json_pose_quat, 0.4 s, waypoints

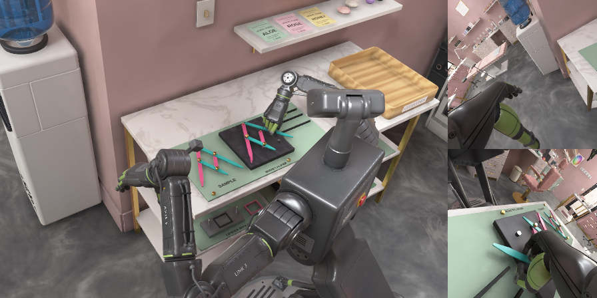R 408 -398 25, 0 0 -100, -15 99 0, 10, tips 17 29 106, 18 65 108, 6 43 74, -10 40 66, -21 39 60. L 344 372 357, 0 0 -100, -100 0 0, 96, tips 15 12 123, 21 -106 124, 4 -106 125, -13 -107 122, -28 -104 102. Base. Camera -252 913 1289, 41 -60 -69, -78 -62 7
{"right": {"position": [0.408, -0.398, 0.025], "rotation": [0.002, -0.075, 0.997, 0.001], "gripper": 0.010, "thumb": [0.017, 0.029, 0.106], "index": [0.018, 0.065, 0.108], "middle": [0.006, 0.043, 0.074], "ring": [-0.010, 0.040, 0.066], "little": [-0.021, 0.039, 0.060]}, "left": {"position": [0.344, 0.372, 0.357], "rotation": [0.001, 0.707, -0.707, 0.000], "gripper": 0.096, "thumb": [0.015, 0.012, 0.123], "index": [0.021, -0.106, 0.124], "middle": [0.004, -0.106, 0.125], "ring": [-0.013, -0.107, 0.122], "little": [-0.028, -0.104, 0.102]}, "base": [0.000, 0.000, 0.000]}

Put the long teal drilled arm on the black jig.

{"right": {"position": [0.424, -0.390, 0.025], "rotation": [0.002, -0.153, 0.988, 0.002], "gripper": 0.007, "index": [0.018, 0.064, 0.108], "middle": [0.006, 0.043, 0.075], "ring": [-0.010, 0.040, 0.067]}}
